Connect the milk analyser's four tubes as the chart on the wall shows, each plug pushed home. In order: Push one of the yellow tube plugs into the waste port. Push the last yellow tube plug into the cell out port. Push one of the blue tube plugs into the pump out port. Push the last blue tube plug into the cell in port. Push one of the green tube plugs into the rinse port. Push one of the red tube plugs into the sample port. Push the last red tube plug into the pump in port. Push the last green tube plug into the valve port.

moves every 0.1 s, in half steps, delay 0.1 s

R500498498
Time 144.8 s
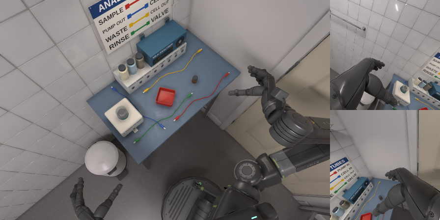C567 R565631335441558557566493575096t515488623i521606624m504606625r487607622l472604602e647640289 L451648254508549587599507487096t515512623i521394624m504394625r487393622l472396602e437676158

R500494498 L500494498
R502484498e503486497 L502484498e505484495
R502472498e507470496 L502470498e510468488
R503458495e509452494 L503458497e515454484
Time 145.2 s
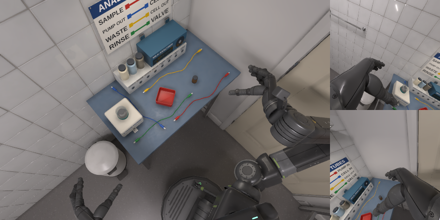C567 R565630334441558557566493575096t515488623i521606624m504606625r487607622l472604602e647640289 L452646254508549587599507487096t515512623i521394624m504394625r487393622l472396602e437674158

R503450495500500502500e509442494 L501450496500500502500e515450486
R502440498e507434492 L500440498e516442488
R498442500e505434495 L498442498e514444489
R496446501e503436495 L498446500e514446491
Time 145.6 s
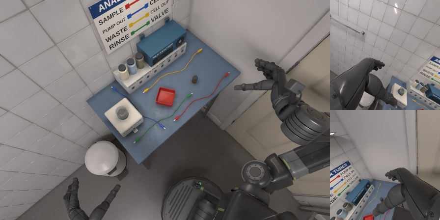C567 R566619334441557557566493575096t515488623i521606624m504606625r487607622l472604602e648629288 L452635253507549587599508487096t515512623i521394624m504394625r487393622l472396602e440664156

R496450501e503440497 L498452500e512450489
R498454500e505444497 L496456501e512452489
R498456500e504446499 L496458499e512454489
R496456499e504444499 L496456499e510454492
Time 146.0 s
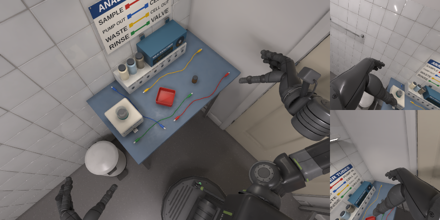C567 R566610334441557557566493575096t515488623i521606624m504606625r487607622l472604602e649617287 L452626254507549587599508487096t515512623i521394624m504394625r487393622l472396602e443654154

R496452499e502442500 L496454501e509452494
R496450501e502440500 L496450501e509450494
R496450501500500498500e502442500 L496452501500500498500e509450494
R494452501e500444500 L496454501e507452494
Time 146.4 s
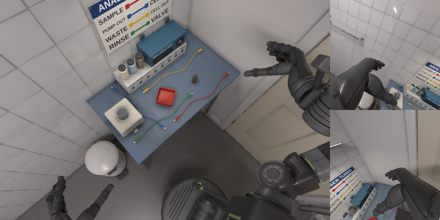C567 R566601334441557557566493575096t515488623i521606624m504606625r487607622l472604602e650606287 L452617254507549587599508487096t515512623i521394624m504394625r487393622l472396602e445645153

R494454501e500448500 L496458501e507454494
R496456501e500452502 L496458501e505456495
R496458501e502454502 L496458499e505458497
R496458501e500454502 L496458499e505458497
